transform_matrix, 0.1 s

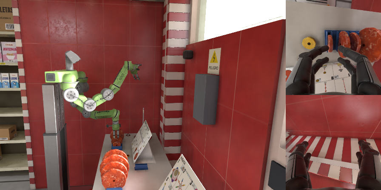R 647 178 773, 44 86 -26, 12 23 97, 126, tips 18 -74 147, 18 74 147, -18 74 147, -18 -74 147. L 427 66 146, 3 21 -98, -1 98 21, 23, tips 19 20 147, 18 -20 147, -18 -20 146, -18 20 147. Base. Camera 484 -1673 864, 11 98 -17, 99 -11 1
right matrix: -0.887 0.122 0.445 0.647 0.461 0.227 0.858 0.178 0.004 0.966 -0.258 0.773; gripper: 0.126; thumb: 0.018 -0.074 0.147; index: 0.018 0.074 0.147; middle: -0.018 0.074 0.147; ring: -0.018 -0.074 0.147
left matrix: -0.999 -0.014 0.032 0.427 -0.007 0.977 0.211 0.066 -0.034 0.211 -0.977 0.146; gripper: 0.023; thumb: 0.019 0.020 0.147; index: 0.018 -0.020 0.147; middle: -0.018 -0.020 0.146; ring: -0.018 0.020 0.147
base: 0.000 0.000 0.000

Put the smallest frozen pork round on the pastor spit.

left matrix: -0.999 -0.014 0.032 0.427 -0.007 0.977 0.211 0.067 -0.034 0.211 -0.977 0.132; middle: -0.018 -0.020 0.147
